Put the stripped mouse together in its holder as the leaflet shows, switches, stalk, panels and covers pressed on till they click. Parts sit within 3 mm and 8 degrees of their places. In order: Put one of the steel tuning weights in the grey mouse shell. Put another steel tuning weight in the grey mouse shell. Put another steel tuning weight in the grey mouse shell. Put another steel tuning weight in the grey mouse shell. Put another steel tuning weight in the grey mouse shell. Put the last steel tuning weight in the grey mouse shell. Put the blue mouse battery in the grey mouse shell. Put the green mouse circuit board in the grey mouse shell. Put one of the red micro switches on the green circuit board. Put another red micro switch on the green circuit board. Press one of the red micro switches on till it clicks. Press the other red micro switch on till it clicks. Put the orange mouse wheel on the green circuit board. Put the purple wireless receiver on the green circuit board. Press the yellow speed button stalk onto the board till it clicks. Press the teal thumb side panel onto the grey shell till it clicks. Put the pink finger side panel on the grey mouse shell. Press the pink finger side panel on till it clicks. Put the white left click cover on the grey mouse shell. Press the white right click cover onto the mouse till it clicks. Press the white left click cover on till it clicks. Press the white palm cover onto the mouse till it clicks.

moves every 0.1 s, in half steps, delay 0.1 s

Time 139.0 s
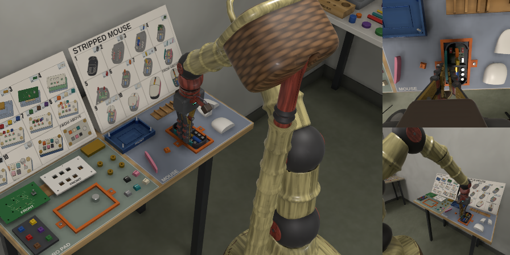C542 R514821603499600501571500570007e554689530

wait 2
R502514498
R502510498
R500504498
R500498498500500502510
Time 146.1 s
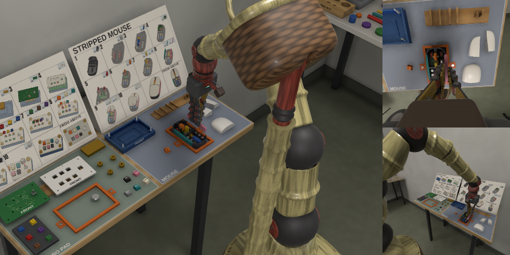C542 R523814616497600504573500569007e559688532

hold
hold
hold
hold
hold
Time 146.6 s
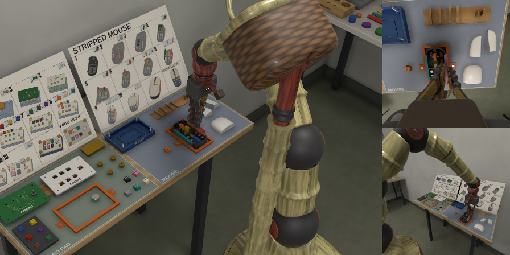C542 R523815616496600504573500569007e559688532

hold
R500496498
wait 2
R500500498
R500502498
R500504498500498502500
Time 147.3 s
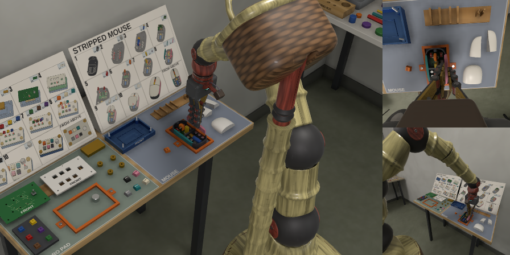C542 R523815616496600504573500569007e559688532

R502504498
hold
R503500497
R500500498497500497500
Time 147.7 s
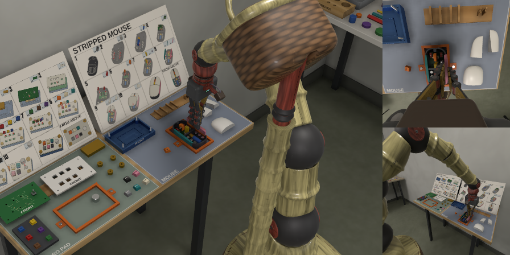C542 R523816616496600504572500569007e559688533

R500502500493500492500
hold
R500500500497500497500
hold
